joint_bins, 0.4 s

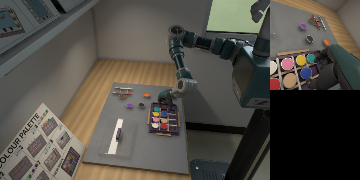R joints 97 19 -115 124 -115 101 -28, 418 -30 85, 0 0 -100, 71 -71 0, 29, tips 15 16 125, 15 77 125, 6 44 74, -10 40 66, -22 39 60. Torso joints 632. Base. Camera 475 836 798, 10 -81 -57, -99 -13 1

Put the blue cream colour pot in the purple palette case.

125 127 126 126 125 127 129 78 128 128 128 128 128 128 128 128 128 128 128 128 128 128 128 128 128 128 128
